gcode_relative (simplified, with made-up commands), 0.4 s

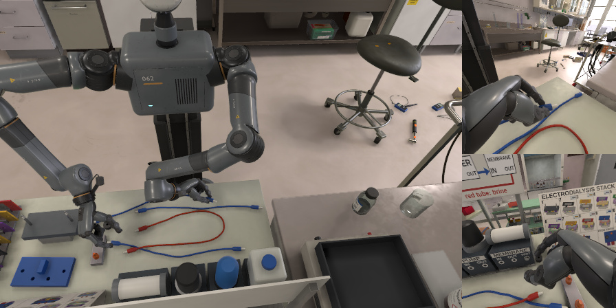R 484 -229 1001, 28 62 -73, 90 -43 -1, 19, tips 26 20 124, 26 72 125, 6 40 65, -13 38 59. L 336 86 927, 30 58 -76, 91 -41 4, 0, tips 26 -39 124, 25 -63 126, 6 -40 65, -13 -38 59. Base. Camera 918 36 1937, -61 14 -78, 15 99 6

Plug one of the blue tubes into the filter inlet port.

T1 G91 G1 X0.0 Y0.0 Z0.0 A0.0 B0.0 C0.0 S19.1
T2 G91 G1 X40.6 Y1.8 Z14.5 A-2.1 B-2.3 C-15.9 S0.0
